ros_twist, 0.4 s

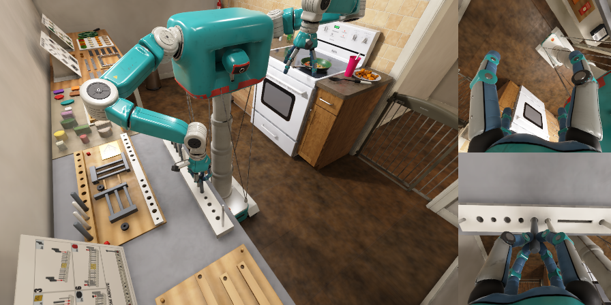R 367 -330 121, -1 1 -100, -69 73 2, 11, tips 0 -12 122, 12 0 122, 0 12 122, -12 0 122. L 330 151 445, 0 0 -100, 0 -100 0, 126, tips 0 73 123, 73 0 123, 0 -73 123, -73 0 123. Base. Camera 858 -546 764, -59 42 -69, 56 83 3

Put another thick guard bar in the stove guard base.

right_twist: {linear: {x: 0.000, y: 0.000, z: 0.000}, angular: {x: 0.00, y: 0.00, z: 0.00}}
right_gripper: {position: 0.010}
right_thumb: {thumb_x: 0.000, thumb_y: -0.029, thumb_z: 0.015}
right_index: {index_x: 0.040, index_y: 0.003, index_z: 0.022}
right_middle: {middle_x: 0.000, middle_y: 0.043, middle_z: 0.023}
right_ring: {ring_x: -0.040, ring_y: 0.003, ring_z: 0.022}
left_twist: {linear: {x: 0.000, y: 0.000, z: 0.000}, angular: {x: 0.00, y: 0.00, z: 0.00}}
left_gripper: {position: 0.126}
left_thumb: {thumb_x: 0.000, thumb_y: 0.000, thumb_z: 0.000}
left_index: {index_x: 0.000, index_y: 0.000, index_z: 0.000}
left_middle: {middle_x: 0.000, middle_y: 0.000, middle_z: 0.000}
left_ring: {ring_x: 0.000, ring_y: 0.000, ring_z: 0.000}
cmd_vel: {linear: {x: 0.000, y: 0.000}, angular: {z: 0.000}}
